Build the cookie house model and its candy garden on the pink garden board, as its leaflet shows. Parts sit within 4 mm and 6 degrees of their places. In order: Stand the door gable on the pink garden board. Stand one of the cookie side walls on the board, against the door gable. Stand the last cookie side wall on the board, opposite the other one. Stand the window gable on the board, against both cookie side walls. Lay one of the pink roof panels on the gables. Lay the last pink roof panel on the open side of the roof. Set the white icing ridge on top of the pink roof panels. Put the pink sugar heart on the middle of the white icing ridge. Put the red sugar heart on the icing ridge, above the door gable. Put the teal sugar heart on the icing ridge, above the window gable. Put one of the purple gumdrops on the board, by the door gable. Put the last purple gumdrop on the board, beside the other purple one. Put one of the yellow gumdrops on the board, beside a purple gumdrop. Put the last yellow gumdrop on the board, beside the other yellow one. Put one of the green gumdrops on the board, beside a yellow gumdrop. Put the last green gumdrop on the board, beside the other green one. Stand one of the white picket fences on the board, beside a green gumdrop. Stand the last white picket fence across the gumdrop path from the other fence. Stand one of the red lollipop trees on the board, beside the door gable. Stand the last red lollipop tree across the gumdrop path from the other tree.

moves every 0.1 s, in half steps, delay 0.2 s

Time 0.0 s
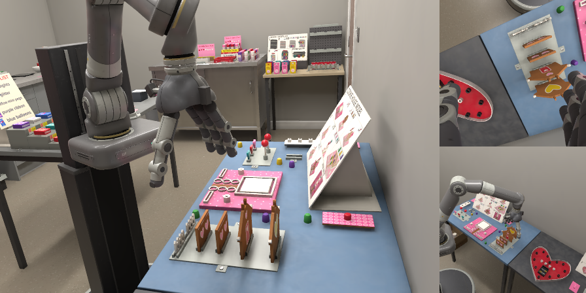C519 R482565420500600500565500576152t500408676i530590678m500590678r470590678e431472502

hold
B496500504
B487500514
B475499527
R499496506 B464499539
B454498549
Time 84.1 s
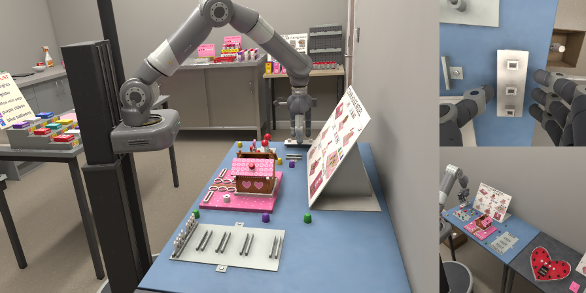C519 R572622602500600503525497597056t500459676i530538678m500539678r470538678e499494568

R498512499
R498504499
R500500500
hold
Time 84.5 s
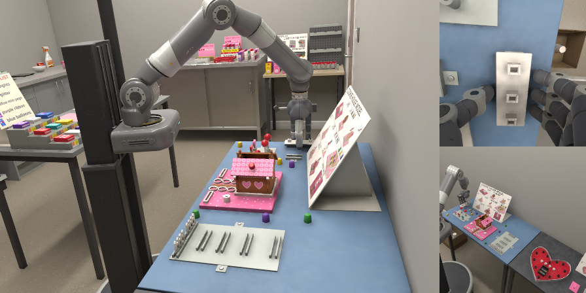C519 R572626602500600503525497597056t500459676i530538678m500539678r470538678e500496568

Rt500504500i500496500m500495500r500495500
Rt500505500i500495500
Ri500495500m500495500r500494500
Rt500505500i500495500m500495500r500494500
Rt500505500i500495500m500495500r500494500
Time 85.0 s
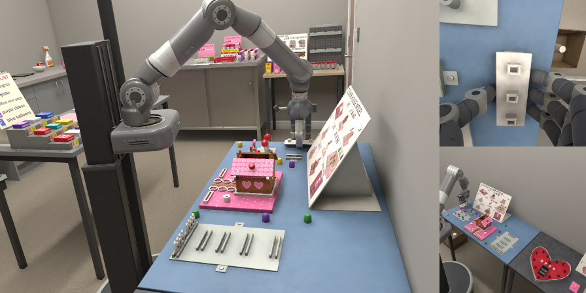C519 R572626602500600503525497597047t500463676i530534678m500534678r470533678e500496568

Rt500499500i500495500m500495500r500499500
Rt500503499i500499499m500499499r500498499
Rt500507498i500499499m500498499r500497499
Rt500512497i500498499m500497499r500495498
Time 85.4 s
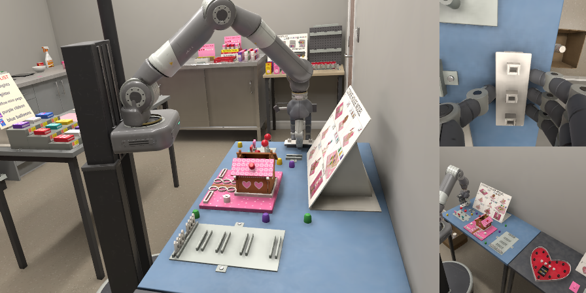C519 R572626602501600503525497597045t500462676i530531678m500531678r470531679e500496568

Ri500496499m500496499
R498496499m500495499r500495499
R497482496i500495499r500494499
R494464489
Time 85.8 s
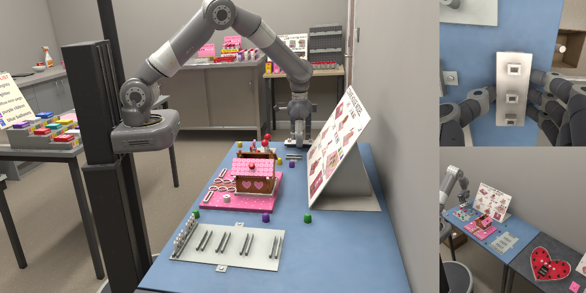C519 R572626601500600503525497597044t500465675i530532678m500532678r470531678e500496568

R481454465
R469450439
R460450421
R455454413
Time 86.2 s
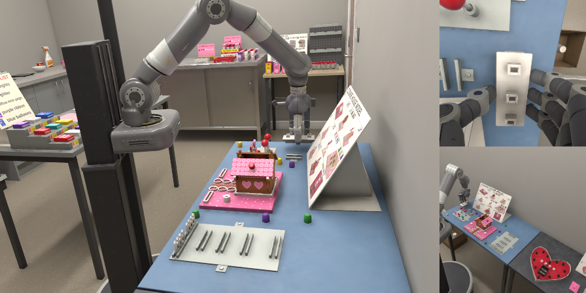C519 R567615592501600503525496597044t500465675i530532678m500532678r470531678e493488564

R454458410
R453458412
R451460411
R449462410
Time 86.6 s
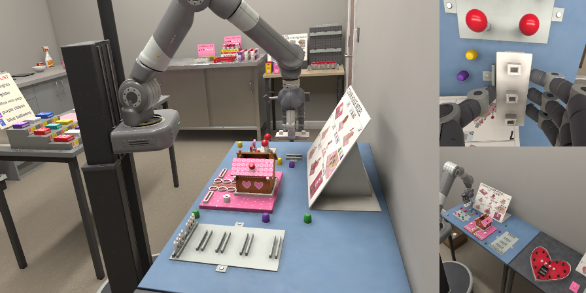C519 R558607574501600504525496597044t500465675i530532678m500532678r470531678e479478556

R449464410
R447464411499502502500
R444466412
R444468412
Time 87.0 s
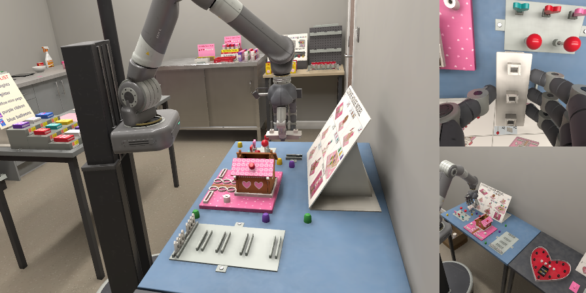C519 R544597552501600504526496597044t500465675i530532678m500532678r470531678e465471551

R444472412
R445476410
R443478409
R445482410
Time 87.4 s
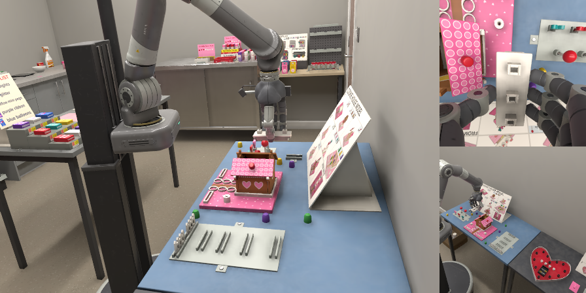C519 R533592535501600503526496597044t500465675i530532678m500532678r470531678e454467550

R449486415
R456490424
R467498443
R479504464
